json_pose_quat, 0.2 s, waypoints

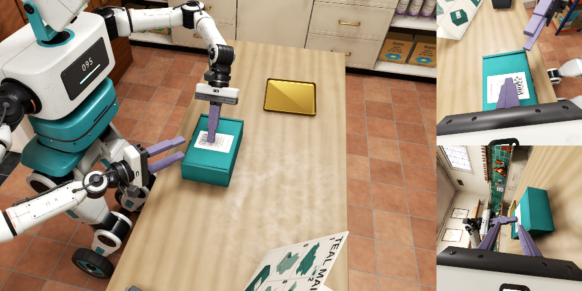R 449 -64 131, 53 84 -14, -7 -12 -99, 50. L 508 41 91, 6 -58 -81, -100 -9 0, 0. Base. Camera 793 -677 889, -23 64 -73, 94 34 -1
{"right": {"position": [0.449, -0.064, 0.131], "rotation": [0.630, -0.725, 0.207, -0.184], "gripper": 0.050}, "left": {"position": [0.508, 0.041, 0.091], "rotation": [0.204, 0.702, -0.643, 0.227], "gripper": 0.000}, "base": [0.000, 0.000, 0.000]}

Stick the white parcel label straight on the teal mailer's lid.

{"right": {"position": [0.450, -0.064, 0.131], "rotation": [0.630, -0.726, 0.208, -0.183]}, "left": {"position": [0.505, 0.041, 0.093], "rotation": [0.205, 0.704, -0.643, 0.222]}}
